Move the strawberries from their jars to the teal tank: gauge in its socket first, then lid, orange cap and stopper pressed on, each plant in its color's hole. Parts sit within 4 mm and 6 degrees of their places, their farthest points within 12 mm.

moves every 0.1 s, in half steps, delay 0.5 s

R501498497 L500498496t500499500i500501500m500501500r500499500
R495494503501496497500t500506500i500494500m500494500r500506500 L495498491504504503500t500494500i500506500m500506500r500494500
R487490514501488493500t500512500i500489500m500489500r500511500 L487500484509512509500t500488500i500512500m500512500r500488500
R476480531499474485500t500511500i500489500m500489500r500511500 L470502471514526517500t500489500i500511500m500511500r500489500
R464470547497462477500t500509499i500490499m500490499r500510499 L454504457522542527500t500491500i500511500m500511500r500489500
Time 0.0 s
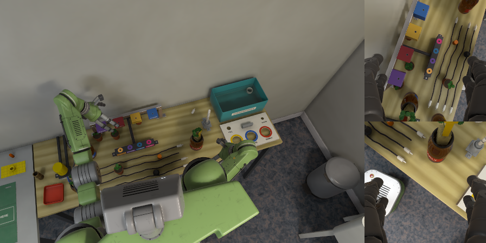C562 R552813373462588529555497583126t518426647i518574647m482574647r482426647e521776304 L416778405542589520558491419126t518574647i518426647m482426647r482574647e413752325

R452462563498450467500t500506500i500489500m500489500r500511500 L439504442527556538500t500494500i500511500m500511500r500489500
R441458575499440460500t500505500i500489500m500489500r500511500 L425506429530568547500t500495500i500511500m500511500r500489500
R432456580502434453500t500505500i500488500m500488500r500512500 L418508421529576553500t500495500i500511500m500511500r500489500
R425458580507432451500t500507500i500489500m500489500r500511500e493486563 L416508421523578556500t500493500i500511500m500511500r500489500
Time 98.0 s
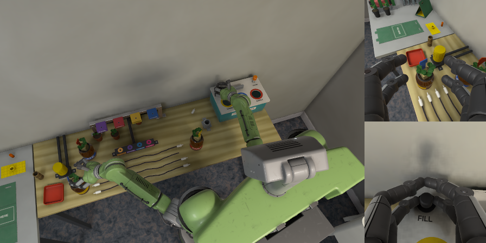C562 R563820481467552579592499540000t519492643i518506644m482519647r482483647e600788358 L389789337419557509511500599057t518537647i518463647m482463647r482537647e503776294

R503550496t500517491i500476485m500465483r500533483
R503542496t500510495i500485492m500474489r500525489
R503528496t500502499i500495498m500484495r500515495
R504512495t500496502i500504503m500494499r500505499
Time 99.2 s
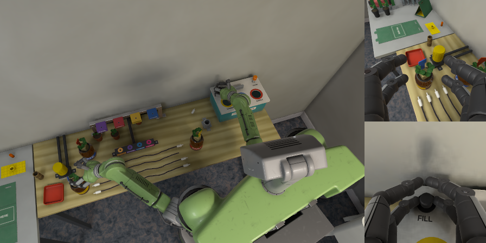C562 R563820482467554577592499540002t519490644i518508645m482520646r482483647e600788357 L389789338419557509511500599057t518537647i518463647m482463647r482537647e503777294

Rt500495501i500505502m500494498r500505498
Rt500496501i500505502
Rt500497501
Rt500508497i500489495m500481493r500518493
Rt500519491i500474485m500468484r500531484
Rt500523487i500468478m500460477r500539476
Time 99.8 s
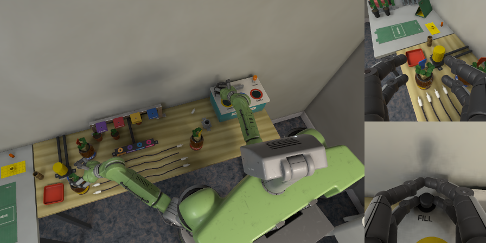C562 R563820481467554577592499540000t519493643i518505643m482520647r482483647e600788357 L389789338419557509511500599057t518537647i518463647m482463647r482537647e503777294

Rt500517491i500476485m500465482r500533482
Rt500509495i500485492m500474488r500525488
Rt500502499i500494498m500484494r500515494
Rt500495501i500504502m500494498r500505498
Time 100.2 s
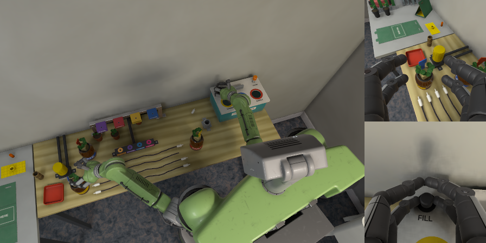C562 R563820481467554577592499540000t519494643i518505643m482520647r482484647e600788357 L389789338419557509511500599057t518537647i518463647m482463647r482537647e503777294

Rt500496501i500504502
hold
Rt500509496i500488494m500480492r500519492
Rt500520490i500473483m500466483r500532483
Rt500523487i500469478m500460477r500539476
Rt500515492i500478486m500467483r500532483
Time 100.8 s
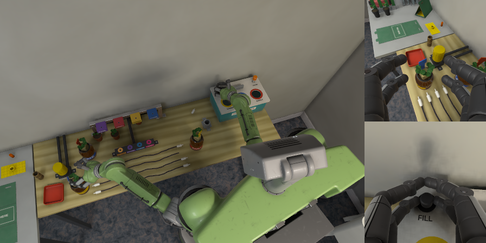C562 R563820481467554577592499540000t519491644i518506644m482520647r482483647e600788357 L389789338419557509511500599057t518537647i518463647m482463647r482537647e503777294

Rt500507496i500487493m500476490r500523490
Rt500500499i500497499m500486495r500513495
Rt500495502i500505502m500494498r500505498
hold
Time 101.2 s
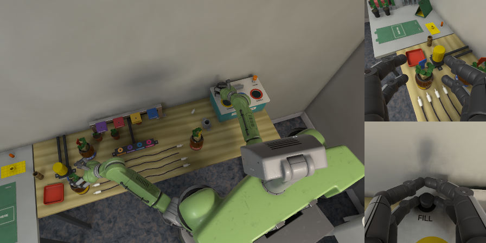C562 R563820481467554577592499540000t519494643i518505643m482520647r482484647e600788357 L389789338419557509511500599057t518537647i518463647m482463647r482537647e503777294

hold
Rt500507496i500490495m500483493r500516493
Rt500518490i500475485m500469484r500530484
Rt500524486i500468478m500460477r500539476
Rt500517491i500476485m500465482r500533482
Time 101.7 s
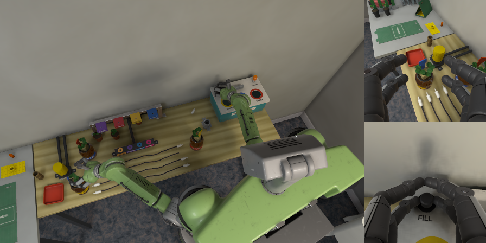C562 R563820481467554577592499540000t519491644i518507644m482520647r482484647e600788357 L389789338419557509511500599057t518537647i518463647m482463647r482537647e503777294

Rt500512494i500481489m500469485r500529485 L502502499500498500500
Rt500494499i500500498m500485493r500513493 L501508502500496500500
Rt500473503i500526504m500507499r500490499 L500520504500490500500
Rt500467503i500537505m500517500r500480500 L498534508500482500500
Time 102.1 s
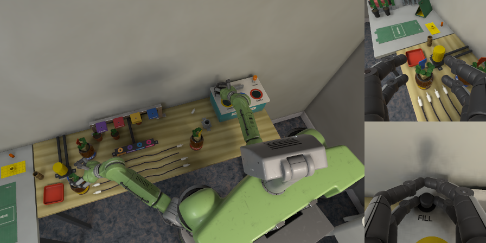C562 R563820481467554577592499540000t519494642i518504643m482520647r482484647e600788357 L389789338419557509511500599057t518537647i518463647m482463647r482537647e503777294

Rt500474503i500532504m500519500r500477501 L497548511500476500500
Ri500516501m500513501r500486501 L498558517500472500500
Rt500497500i500504499m500504500r500495500 L497566520500468500500
Rt500501500 L495568521500466500500
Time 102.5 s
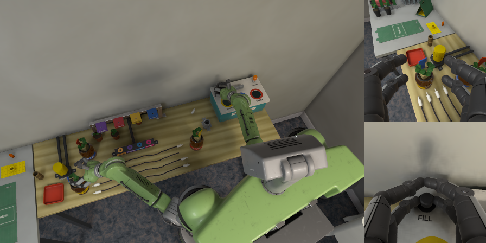C562 R563820481467554577592499540000t519491642i518505642m482520647r482483646e600788357 L389790338418557507509500600057t518537647i518463647m482463647r482537647e503777294

R503496496i500499500r500501500 L495564521500468500500
R506492490i500499500 L498554517500474500500
R508484477500498500500t500501500 L500542512501480502500
R509474463500496500500t500501500i500499500 L501528506501486502500
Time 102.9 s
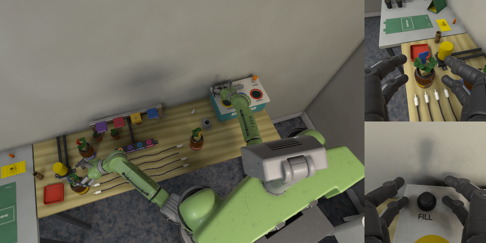C562 R563820481467554577592499540063t519460646i518539647m482537647r482463647e600788357 L388803341419558490487500599057t518537647i518463647m482463647r482537647e498779301

R501464452501488502500 L501514502502490499500
R485458442501478502500t500501500i500499500 L500504500502496499500
R463452440502466504500i500499500
R442452440502454504500
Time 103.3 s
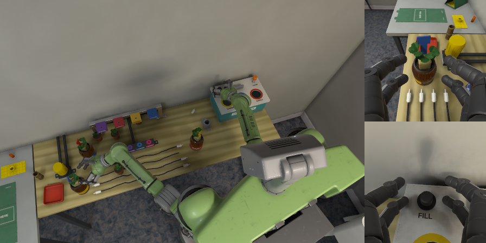C562 R564819479467555577592499540061t519461646i518538647m482537647r482464647e601788355 L387815345422557474468500595057t518537647i518463647m482463647r482537647e493779309

R426452440503446505500
R417450440503440505500
R416450441503438505500
R416450441503438505500
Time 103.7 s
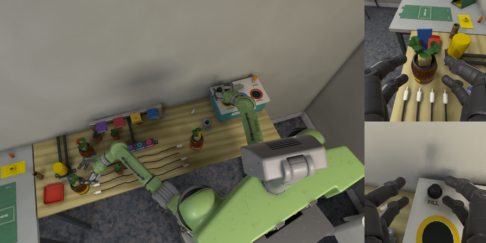C562 R560810468455554572585500553059t519462646i518538647m482537647r482464647e602788348 L387817346423557471464500593057t518537647i518463647m482463647r482537647e491779311

R419452444503442505500
R427456449503448505500
R441464459502458504500
R457474471501470502500
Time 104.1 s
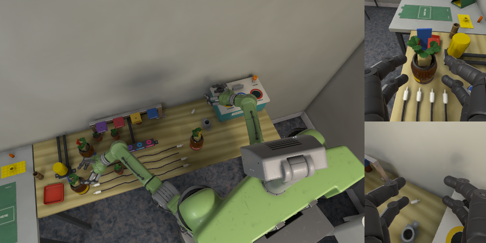C562 R543800455429551549558500582059t519463646i518537647m482537647r482464647e602786350 L387817346423557471464500593057t518537647i518463647m482463647r482537647e491779311

R474484482499480503500
hold
hold
hold
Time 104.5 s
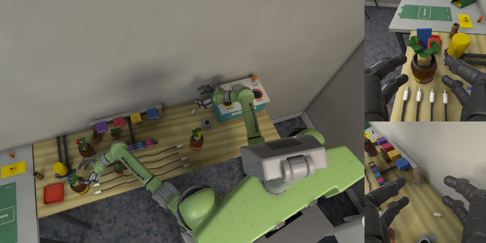C562 R529793445416548525528500596059t519463646i518537647m482537647r482464647e600783356 L387817346423557471464500593057t518537647i518463647m482463647r482537647e491779311

hold
L495506496
L488516491
L476526486500502500500
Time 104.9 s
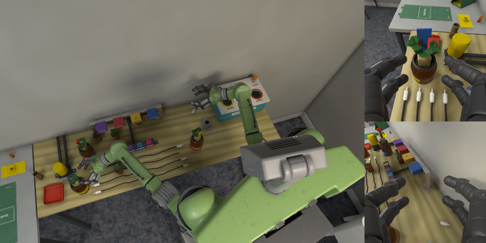C562 R524790442413547515517500599059t519463646i518537647m482537647r482464647e598781360 L387817346423557471464500593057t518537647i518463647m482463647r482537647e491779311

L468530483
R501498497 L460524481500502500500
L457516480
L461506483
L465502485
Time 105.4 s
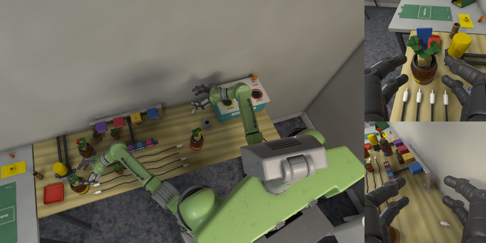C562 R524790442413547515517500599059t519463646i518537647m482537647r482464647e598781361 L385819345423557471464500593057t518537647i518463647m482463647r482537647e490779311

L475500488
L484498491
L493498495
hold
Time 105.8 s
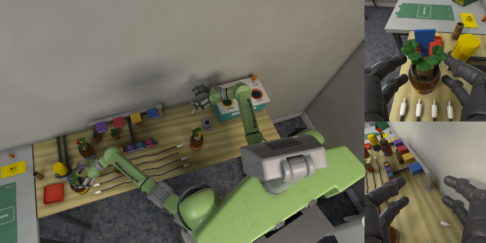C562 R524790442413547515517500599059t519463646i518537647m482537647r482464647e598781360 L377825342423557471465500594057t518537647i518463647m482463647r482537647e485779311

hold
hold
Lt500494500i500506500m500506500r500494500
L502500499t500489500i500511500m500511500r500489500
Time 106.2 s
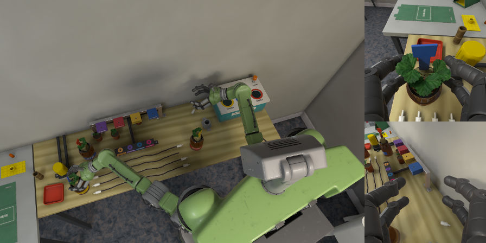C562 R524790442413547515517500599059t519463646i518537647m482537647r482464647e598781360 L371825339423558472465500594057t518537647i518463647m482463647r482537647e481778312

Lt500488500i500512500m500512500r500488500
Lt500488500i500512500m500512500r500488500
Lt500496499i500505499m500505499r500495499
Lt500493498i500510497m500510497r500490497
Lt500491496i500513495m500514495r500486495
Lt500492498
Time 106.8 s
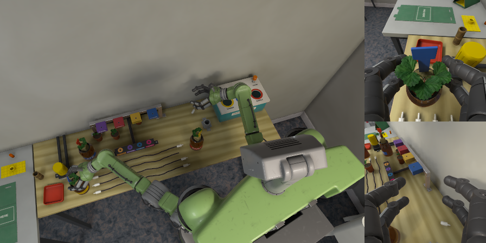C562 R524790442413547515517500599059t519463646i518537647m482537647r482464647e598781360 L371825339423557472465500594042t518529647i518470647m482470647r482530647e481777312

Li500506498
Li500502500
hold
hold
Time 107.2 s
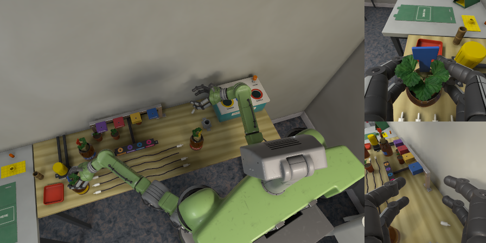C562 R524790442413547515517500599059t519463646i518537647m482537647r482464647e598781360 L370825339423557472465500594025t518521646i518479646m482477646r482522646e481777312

hold
L504496498
L504482498
L502466499r500488497
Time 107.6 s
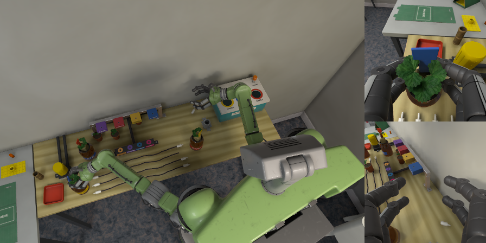C562 R524790442413547515517500599059t519463646i518537647m482537647r482464647e598781360 L370825339423557472465500594007t518513644i518490642m482478646r482521646e481777312

L502444499
L504428498r500489497
L504410500t500501500i500499501m500512497
L509406504500502500500
L519410515500504500500m500511497r500490497
